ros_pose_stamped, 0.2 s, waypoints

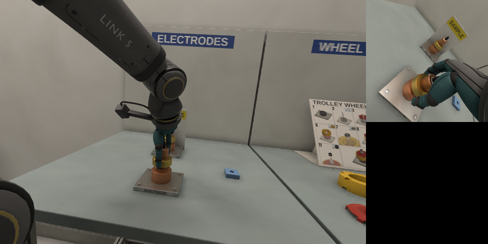R 361 -117 920, -1 0 -100, 100 4 -1, 55, tips 12 6 105, 20 73 106, 5 73 106. Base. Camera -30 -207 1087, 98 11 -17, 12 -99 9
pose: {position: {x: 0.3615, y: -0.1174, z: 0.9204}, orientation: {x: -0.693, y: -0.721, z: 0.003, w: 0.007}}
gripper: {position: 0.0551}
thumb: {thumb_x: 0.0122, thumb_y: 0.0056, thumb_z: 0.1046}
index: {index_x: 0.0196, index_y: 0.0734, index_z: 0.1057}
middle: {middle_x: 0.0049, middle_y: 0.0732, middle_z: 0.1056}
base: {forward: 0.0000, left: 0.0000, turn_left: 0.000}

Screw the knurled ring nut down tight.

pose: {position: {x: 0.3629, y: -0.1184, z: 0.9208}, orientation: {x: -0.430, y: -0.903, z: 0.000, w: -0.001}}
gripper: {position: 0.0555}
thumb: {thumb_x: 0.0122, thumb_y: 0.0058, thumb_z: 0.1046}
index: {index_x: 0.0196, index_y: 0.0735, index_z: 0.1057}
middle: {middle_x: 0.0058, middle_y: 0.0739, middle_z: 0.1056}
base: {forward: 0.0001, left: 0.0001, turn_left: 0.001}
